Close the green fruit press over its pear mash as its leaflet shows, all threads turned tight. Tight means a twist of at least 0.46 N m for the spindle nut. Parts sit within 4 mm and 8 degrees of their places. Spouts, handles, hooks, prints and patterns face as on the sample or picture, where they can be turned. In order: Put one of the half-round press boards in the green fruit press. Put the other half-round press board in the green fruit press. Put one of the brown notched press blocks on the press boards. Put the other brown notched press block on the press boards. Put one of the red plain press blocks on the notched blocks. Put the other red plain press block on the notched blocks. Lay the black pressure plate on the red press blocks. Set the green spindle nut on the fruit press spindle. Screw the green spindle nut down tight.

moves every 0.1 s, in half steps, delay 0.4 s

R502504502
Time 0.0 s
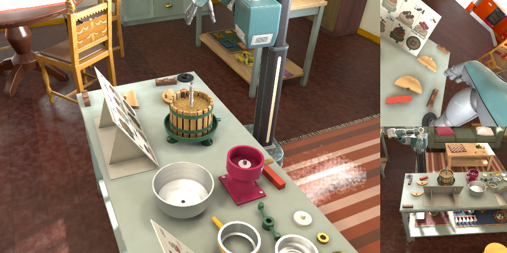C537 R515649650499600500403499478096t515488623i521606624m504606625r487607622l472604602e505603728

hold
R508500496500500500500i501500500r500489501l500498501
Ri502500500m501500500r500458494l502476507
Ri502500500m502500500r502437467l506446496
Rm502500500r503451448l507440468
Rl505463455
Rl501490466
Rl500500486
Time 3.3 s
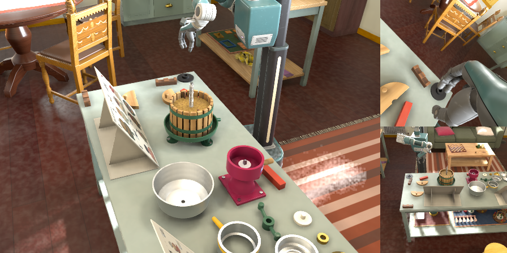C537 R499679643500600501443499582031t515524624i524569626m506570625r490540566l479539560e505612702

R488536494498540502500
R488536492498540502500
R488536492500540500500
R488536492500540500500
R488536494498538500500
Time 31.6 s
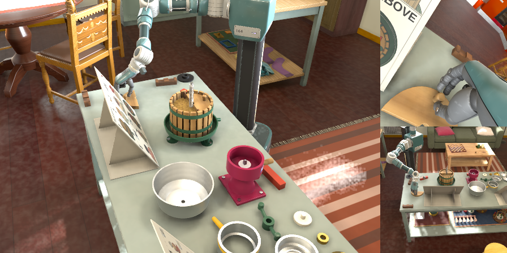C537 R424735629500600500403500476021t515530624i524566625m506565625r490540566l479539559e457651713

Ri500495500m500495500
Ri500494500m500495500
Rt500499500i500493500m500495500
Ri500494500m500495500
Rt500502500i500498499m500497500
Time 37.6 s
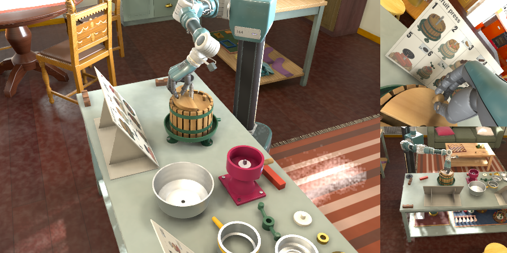C537 R492688557493599510406497465008t515531624i524555626m506553625r490543556l478542551e504634645

R506508500500492500500
R506510502498496498500
R506510504
R506510504496500498500
R506510506494500498500
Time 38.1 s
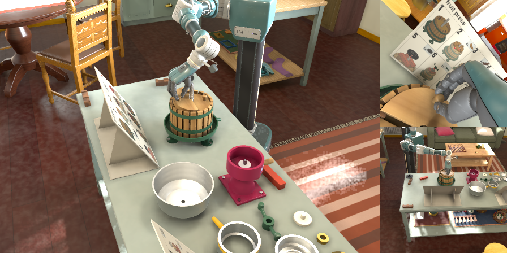C537 R492690556492599510408497460008t515531624i524556626m506553625r490543556l478542551e503635645

R506510508492502496500
R504496504502500500500
hold
hold
hold
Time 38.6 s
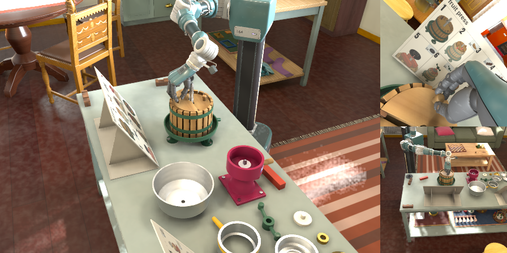C537 R491692556493599507409496458008t514532624i524556626m506554625r490543556l478542551e501636646

hold
hold
R504500502502500500500
R504498502502500498500
R504502504502500496500
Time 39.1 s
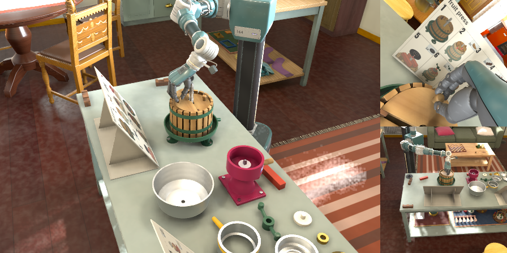C537 R492692556493599508409497458008t515531624i524556626m506554625r490543556l478542551e501635646

R504504506498500496500
R502508508494502496500
R502508508490502494500
R502510510490504494500
R502508512490504494500
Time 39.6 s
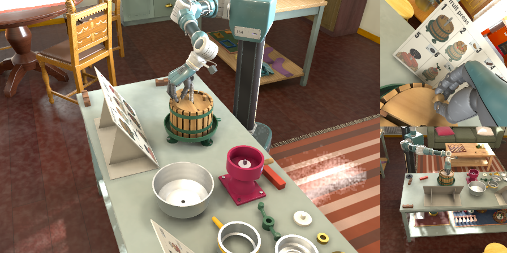C537 R492692556494599509409498458008t515531624i524556626m506554625r490543556l478542551e502636646

R502510510492504496500
R502510506
R504512504
R506512502
R506510504
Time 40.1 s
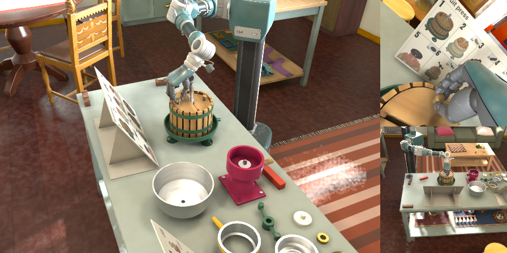C537 R491694557498600503408499460008t515531624i524556626m506554625r490543556l478542551e497636649

R506510504
R504508504
hold
hold
R504506502500500500500t501510498i499493498m500497499
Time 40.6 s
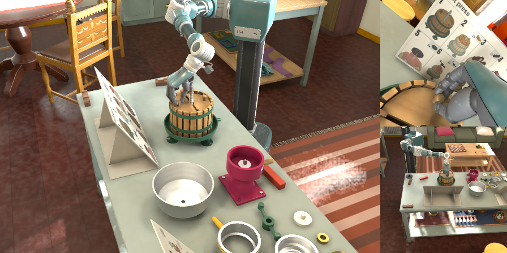C537 R491697558499600500408499461008t515531624i524556626m506554625r490543556l478542551e495637649

Rt501500500i500500501m500499500
Rt500499500i500501500m500501500
Rt500499500i499502500m500502500
Rt500499500i499502499m500503500
Rt500498499i500503499m500504500
Rt500495500i500509499m500510500r500498504l500499503
Rt500496500m500508500
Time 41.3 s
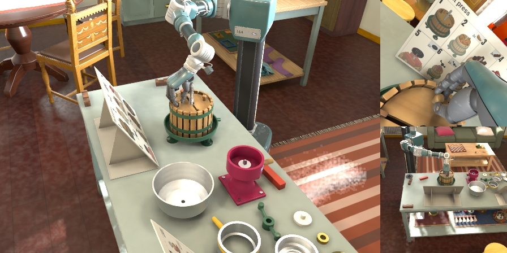C537 R491697558499600500408499461011t515529624i524557627m506554625r490543556l478542551e495637649

Rt500499500i500508500r500498507l501498506
Rt500501500i501507500m500506501l500499503
R502494504t500501500i501507501m500506502r500500504l500500503
R502482504t500503500i501505501m500503501r500500503l501499503
R500466502t501508499i500500501m500499500r500500501l501500502
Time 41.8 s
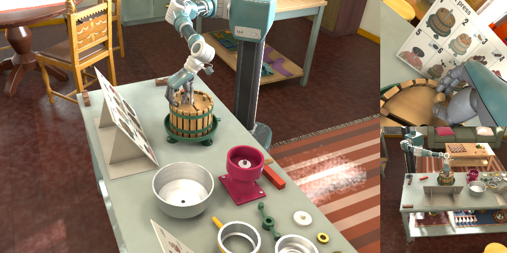C537 R491698558499600500408499461020t515526624i523562624m506561624r490541559l478541554e495638649

R502452504t501514496i499493499m500493497r500500498l501500498
R488450516t501509497i499495499m500496498r500500498l501500498
R458460535t500496500i500503500m500505500r500500499l501500500
R427472553t499483503i501512501m500514502r500500502l500500502
R413478563t499481503i501513501m500514502
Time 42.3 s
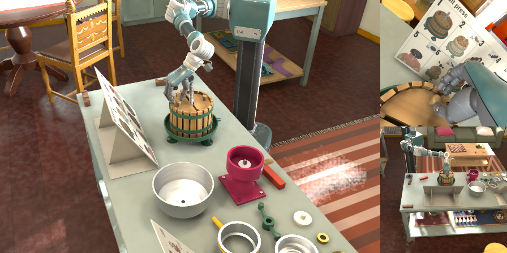C537 R491695558499600500408499461020t515530624i524567625m506564625r490541565l479539559e495636650

R411482565500502498500r500500502l500500502
R413482565
R413482563
R413482563t500499500
R411482563
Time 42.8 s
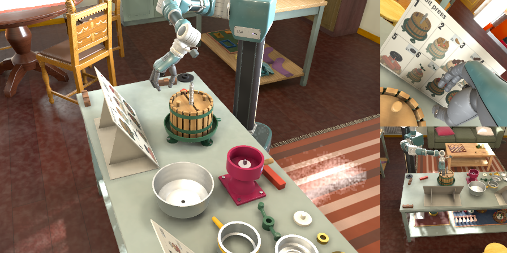C537 R475685568499600499408499461037t515522624i524574625m506574625r490541565l479539559e485631660

R411482565502502500500
R411482565
R413482565
R413482563500502500500
R413482563
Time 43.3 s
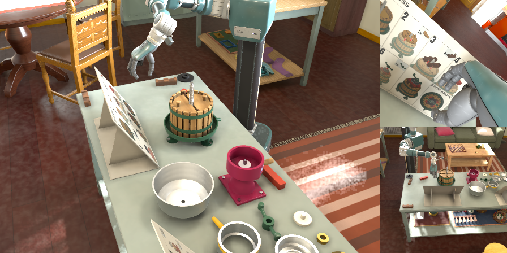C537 R452680584499600499407499462042t515518624i524576625m506575625r490541566l479539560e471630678

R413482563
R413482565
R415496563
R421518559e490522512
R429546555502502498500
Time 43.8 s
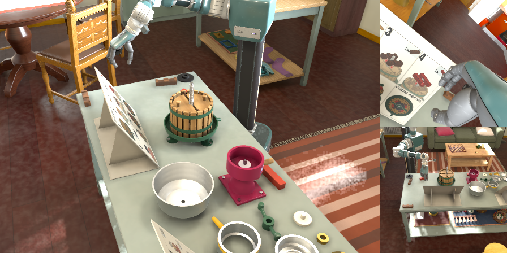C537 R429675600500600499407499463042t515518624i524576625m506575625r490541566l479539560e464632694

R437566549
R443582547
R445588545
R447586545
R447586545
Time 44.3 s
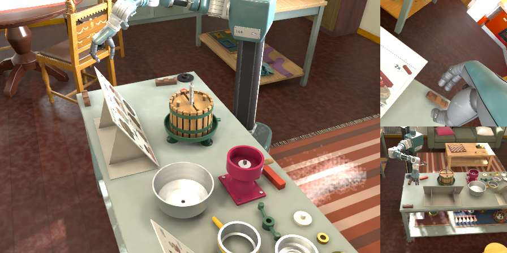C537 R407679615501600500407500464042t515518624i524576625m506575625r490541566l479539560e460635705

R447584547
R447584545500500498500
R449584545
R451584545
R457580543
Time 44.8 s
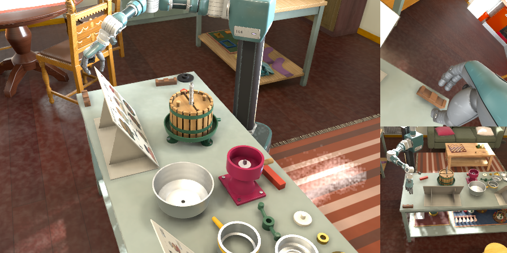C537 R392701626500600500407500465042t515518624i524576625m506575625r490541566l479539560e458644711

R468574538502500500500
R484560526
R500542516
R516524506500498500500
hold
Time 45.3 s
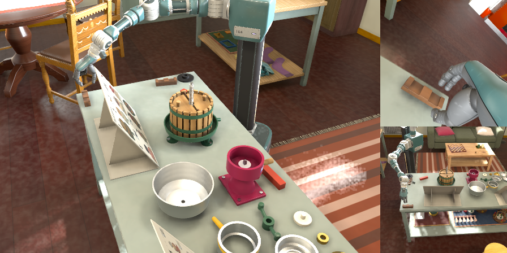C537 R377723636501600500406501465042t515518624i524576625m506575625r490541566l479539560e457653710

R528498496
hold
hold
R526500494500498500500
R524506492500500500500
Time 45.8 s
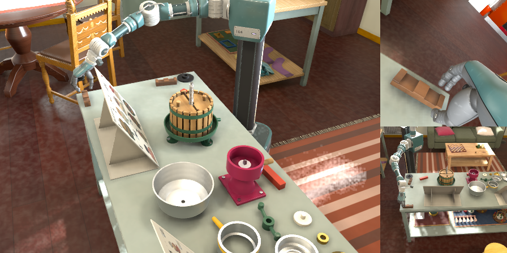C537 R372731640501600500406501466042t515518624i524576625m506575625r490541566l479539560e458658705

R526520492
R528530496t500503500i500498500m500498500
R528528500i500499500m500499500
R528518502t501510498i499496500m500496499r500500498l500500498
R528506502t500501500i500501500m501500500r500499500l501500500
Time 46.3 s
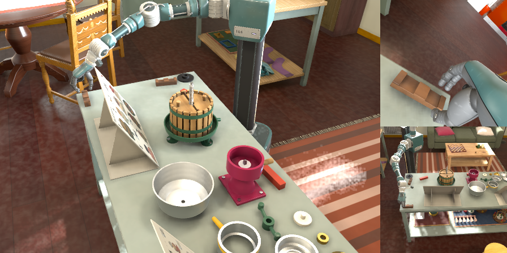C537 R371733638501600500406501467042t515518624i524576625m506575625r490541566l479539560e458659704

Rt500507499i500497500m500496500r500500499l500500499
Rt500497501i500499501m500500501r500500501l500500501
Rt500500501m500499500
Rt500502501i500495500m500495500
Rt500504500i500493500m500495500
